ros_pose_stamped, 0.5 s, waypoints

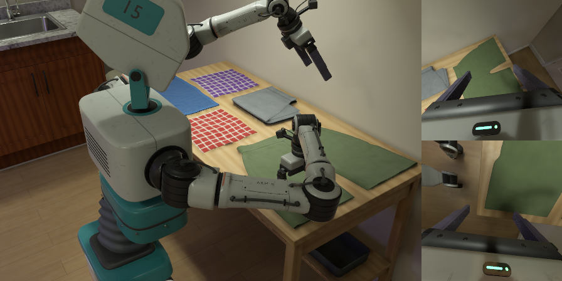R 476 -184 906, 0 0 -100, 100 2 0, 128. L 668 -17 1234, 52 -19 -83, -30 -95 3, 124. Base. Camera -295 -944 1771, 44 73 -53, 85 -53 -2
right_pose: {position: {x: 0.4756, y: -0.1837, z: 0.9065}, orientation: {x: 0.701, y: 0.713, z: -0.001, w: 0.000}}
right_gripper: {position: 0.1280}
left_pose: {position: {x: 0.6680, y: -0.0174, z: 1.2339}, orientation: {x: 0.947, y: -0.140, z: 0.285, w: 0.058}}
left_gripper: {position: 0.1245}
base: {forward: 0.0000, left: 0.0000, turn_left: 0.000}

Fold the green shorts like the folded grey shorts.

right_pose: {position: {x: 0.4756, y: -0.1837, z: 0.9007}, orientation: {x: 0.701, y: 0.713, z: 0.000, w: -0.002}}
right_gripper: {position: 0.1060}
left_pose: {position: {x: 0.6537, y: 0.0371, z: 1.1671}, orientation: {x: 0.968, y: 0.038, z: 0.245, w: 0.051}}
left_gripper: {position: 0.1085}
base: {forward: 0.0001, left: 0.0001, turn_left: 0.001}
